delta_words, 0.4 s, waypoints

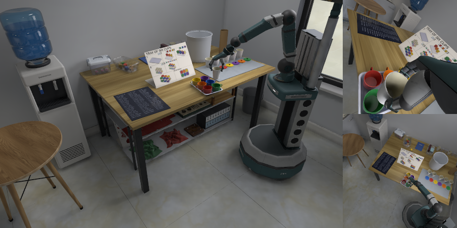R 318 751 1691, -4 99 -12, -96 -1 29, 58, tips 16 10 125, 21 84 126, 4 82 126. Base. Camera 1678, -2 56 83, 100 4 0

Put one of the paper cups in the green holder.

R right 1 down 9 near 14 ccw 1 close 15t500505500i500498500m500497500 B500500500
